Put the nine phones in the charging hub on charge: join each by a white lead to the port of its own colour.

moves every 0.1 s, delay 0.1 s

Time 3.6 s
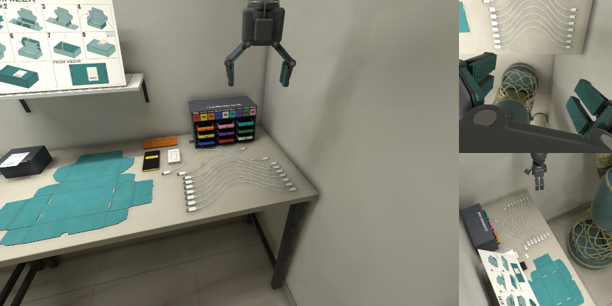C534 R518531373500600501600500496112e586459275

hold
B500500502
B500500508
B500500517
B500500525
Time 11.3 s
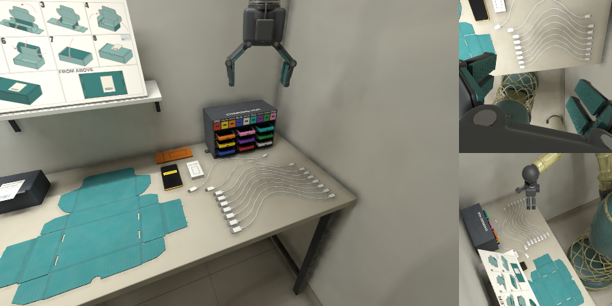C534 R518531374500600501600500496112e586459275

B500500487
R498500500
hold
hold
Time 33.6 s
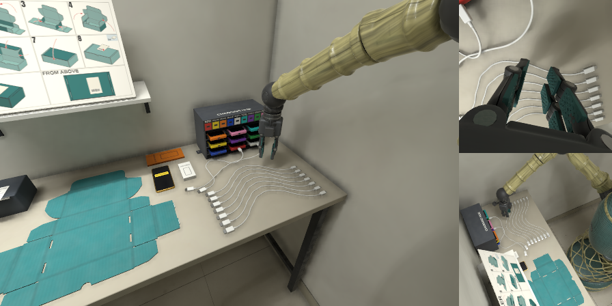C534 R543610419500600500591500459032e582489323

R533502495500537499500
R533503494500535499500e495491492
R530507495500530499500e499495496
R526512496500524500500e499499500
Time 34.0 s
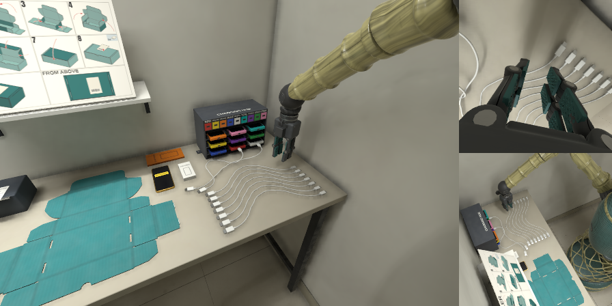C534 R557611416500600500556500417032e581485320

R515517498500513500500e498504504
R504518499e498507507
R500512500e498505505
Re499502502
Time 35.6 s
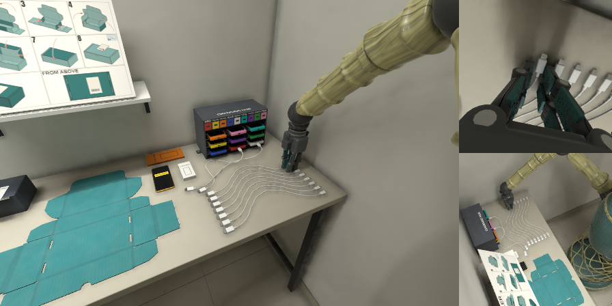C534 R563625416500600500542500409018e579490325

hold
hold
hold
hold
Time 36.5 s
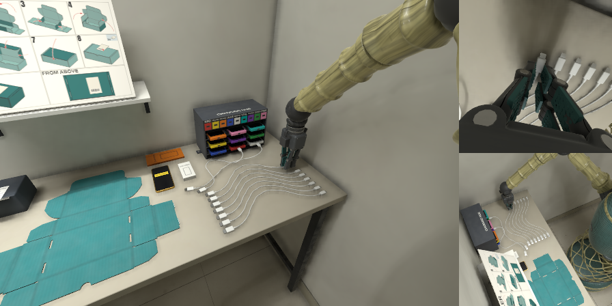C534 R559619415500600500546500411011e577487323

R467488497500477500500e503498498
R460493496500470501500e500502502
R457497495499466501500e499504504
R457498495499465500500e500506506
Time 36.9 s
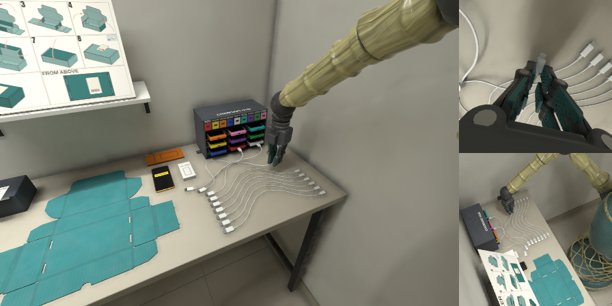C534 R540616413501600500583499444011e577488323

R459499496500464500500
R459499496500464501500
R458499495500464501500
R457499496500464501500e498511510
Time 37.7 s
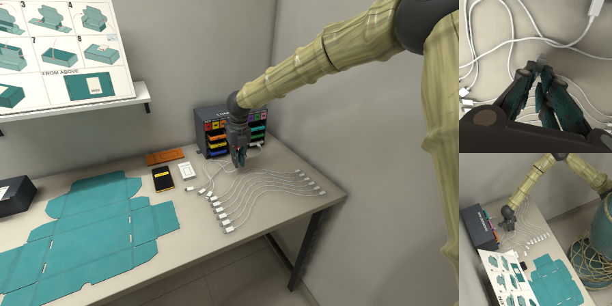C534 R505615412501600500594499535011e571497332

R477504516500492501500
R485505520
R490505520
R492504516
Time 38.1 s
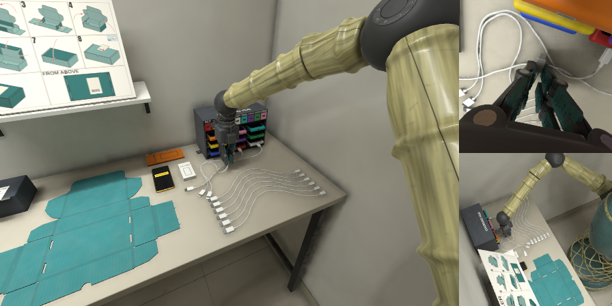C534 R498617420500600499591500541011e565504338

R496502509
hold
hold
hold
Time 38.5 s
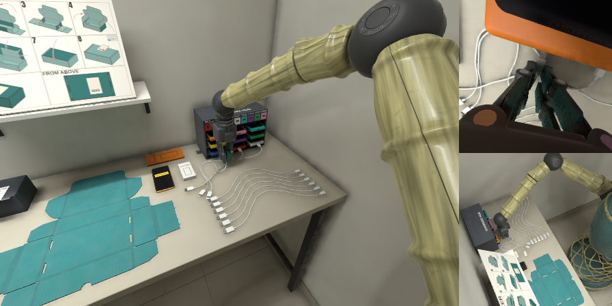C534 R497618422500600500591500541011e564505339

R496499501
R493499503
R494500504
R496500504
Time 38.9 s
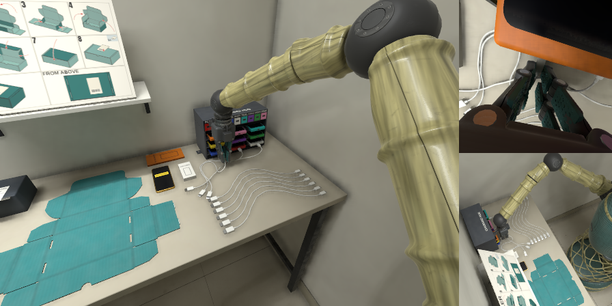C534 R495618423500600500591500541011e562506340

R499500503
R500500501
hold
hold
R499500502
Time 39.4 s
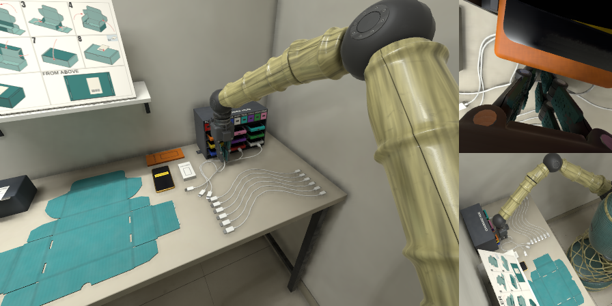C534 R494618424500600500591500541011e561507340

R498499504
R497500505
R497500506
R496500507
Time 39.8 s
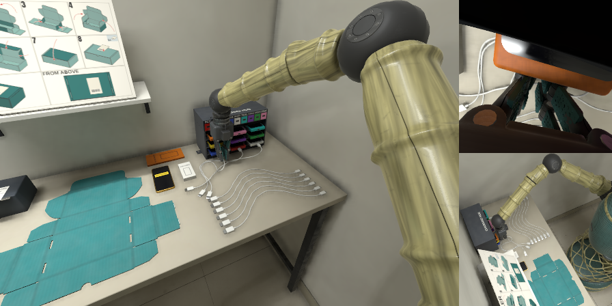C534 R494618426500600499591500541011e560508341

R496500507e499506503
R497500505
hold
hold
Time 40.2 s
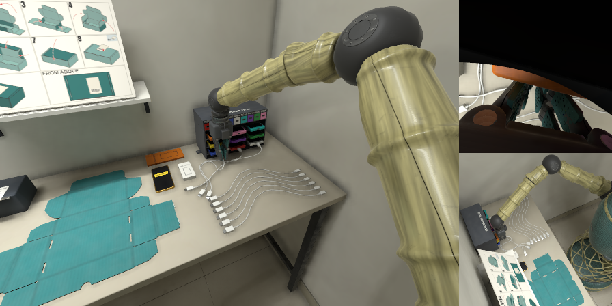C534 R493617427501600499591500541011e560509342

R498500503
R499500502
R499500500
R500500499
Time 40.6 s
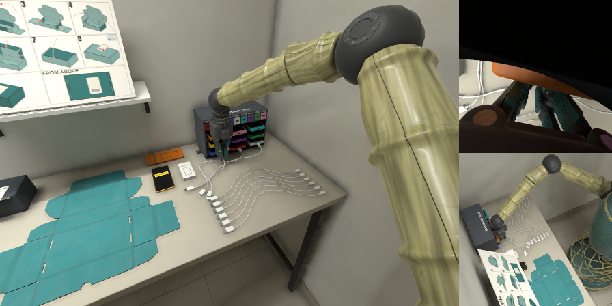C534 R493617427500600500591500541011e560509341

hold
hold
R500500499
hold
hold
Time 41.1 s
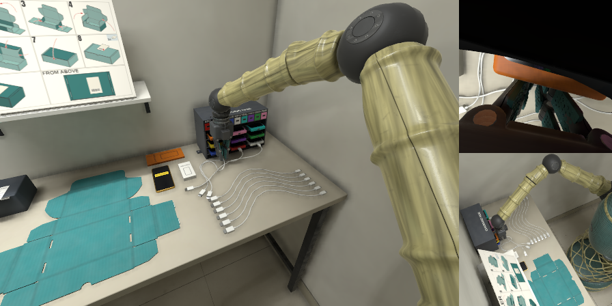C534 R493617426500600500591500541011e561508341

hold
R500500500500500500510
hold
hold
R499499500
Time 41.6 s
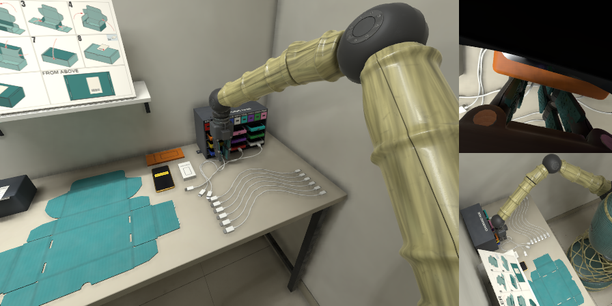C534 R493617426500600500591500541022e561508341

R499498499
R501492496
R504486491
R510484480
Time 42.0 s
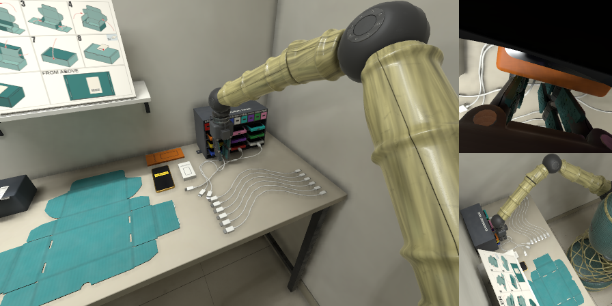C534 R494615425500600500591500541022e562505339

R518486471500501500500
R530489473500505500500e527477481
R540493480500511500511e530481482
R547498487499521500500e525483482
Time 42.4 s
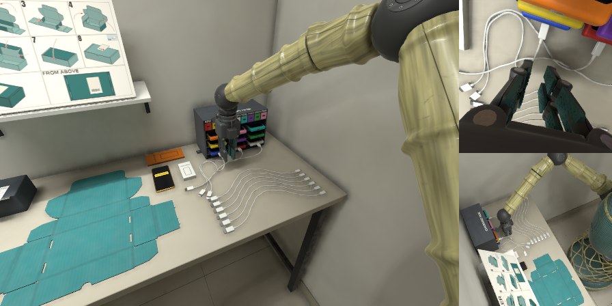C534 R507610414500600501594500533022e573495331

R548499493499530500500e517484483
R546499496499535499500e511485484
R545500498499537499500
R543500499500536500500
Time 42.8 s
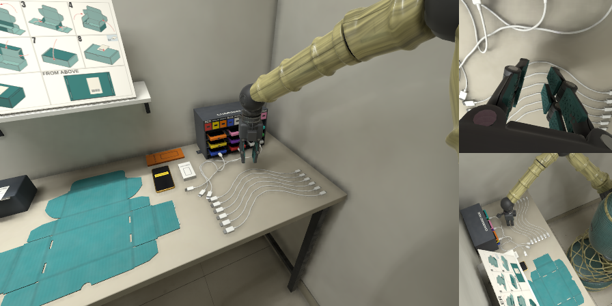C534 R525610411500600500600500490033e579488323

R543500498500537500500
R543499497500537499500e501489488
R543499498500536499500
R544501498500534499500
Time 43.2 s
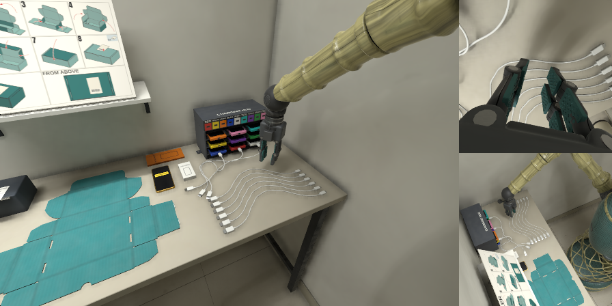C534 R544610410500600500578500438033e580483318

R545503498500532499500
R540508498500525500500
R532514498500516500500e509504502
R519518499499508499500e506507507
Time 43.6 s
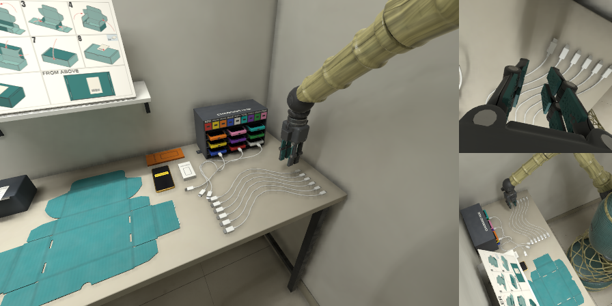C534 R562612410499600500545501411033e582482316

R506518500
R499510500
R498503500
R499500500501500500500
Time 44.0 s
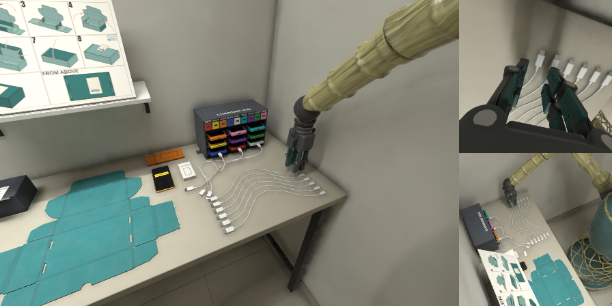C534 R566618409500600499541499409033e582485318

hold
hold
R500504500500500500486
R500509501
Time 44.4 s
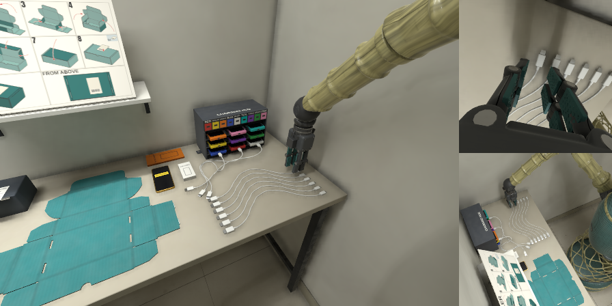C534 R566619410500600500541500409033e582485319

R499511501
R499509500
R500508500
R500509500
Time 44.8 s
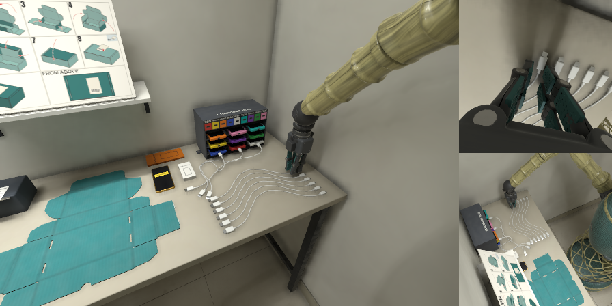C534 R565624410500600500541500409019e582487321

R500506500
R500504499500500500481
hold
R500503500
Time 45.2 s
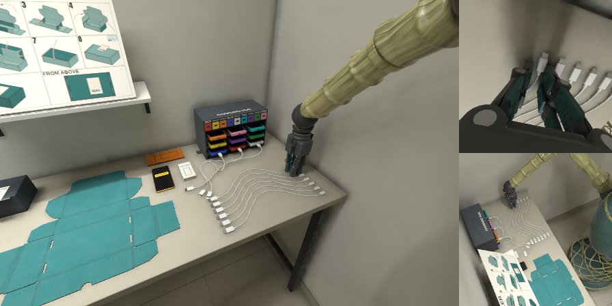C534 R566625410501600500541500409013e581487321

hold
hold
hold
R500503500500500501512
hold
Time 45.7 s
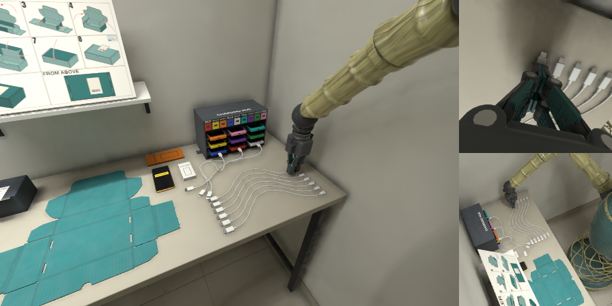C534 R566624410501600500541500409000e581487322

hold
R500504499499500500500
R500502500499500500514
R500497500
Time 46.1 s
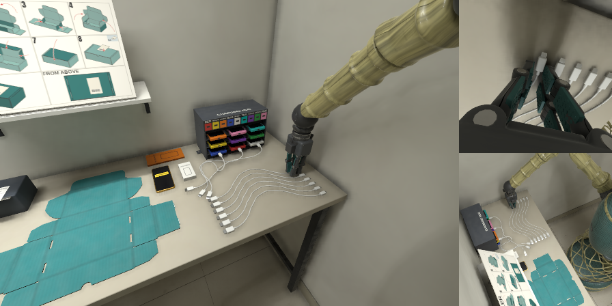C534 R565625410501600500541500409029e581487322

R500491499
R500485500
R500484500
R500490500
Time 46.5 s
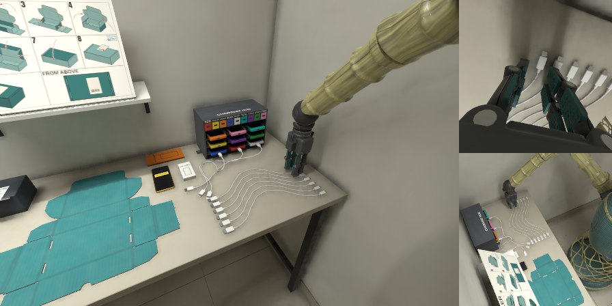C534 R566619410500600500541500409033e581485319

hold
hold
R501504500499500503484
R502507499498500505500
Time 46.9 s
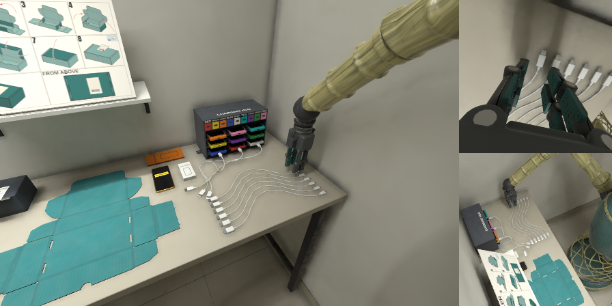C534 R566619410500600499541500409032e583485319

R502509499e515508503
R500509500
R498509499
R499509499
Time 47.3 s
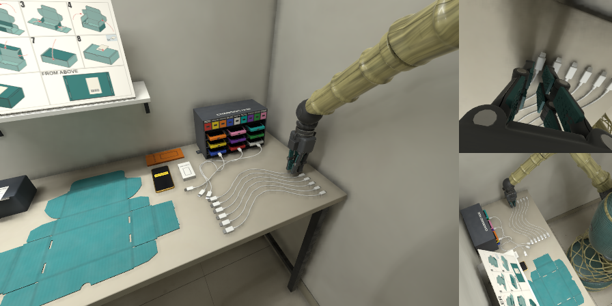C534 R566623410496600498541500409017e587488321

hold
hold
R500499500
hold
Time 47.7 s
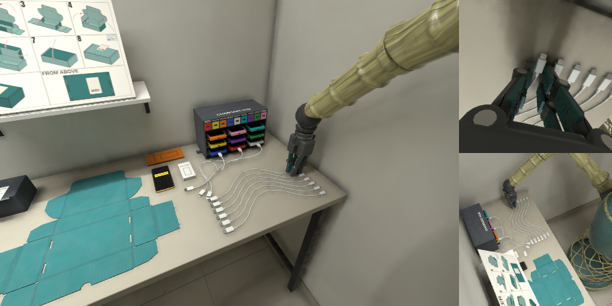C534 R566625409496600498541500409017e587489321

hold
hold
R499499500500500500484
hold
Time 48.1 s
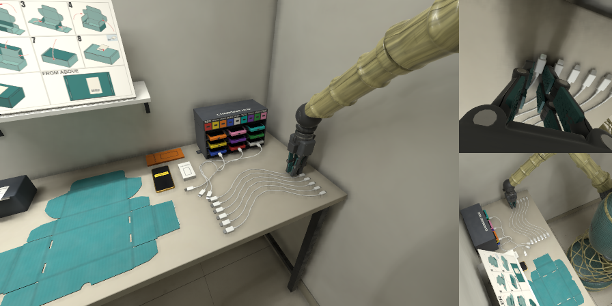C534 R566625409496600498541500409017e587489321

hold
hold
hold
hold
R498492501500498500500
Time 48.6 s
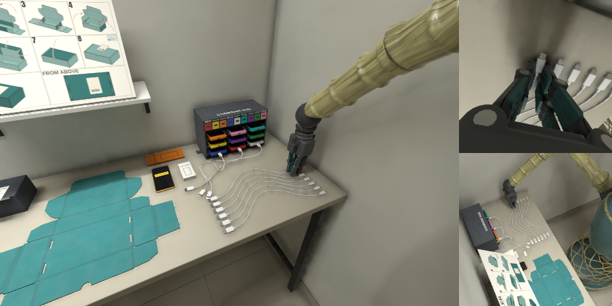C534 R566625410496600498541500409011e587489321

R496483503500495500500
R494478506500487500500
R491478508500479500500
R488478512500471500500
